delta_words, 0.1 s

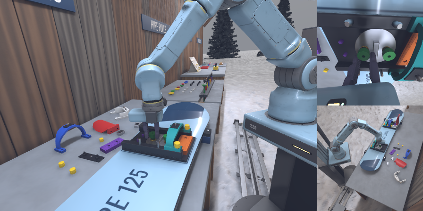R -28 246 469, 0 100 1, 99 0 -14, 23. Base. Camera 325, -2 30 95, 100 7 0

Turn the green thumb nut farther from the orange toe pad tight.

R near 5 cw 28 close 23 B500500500
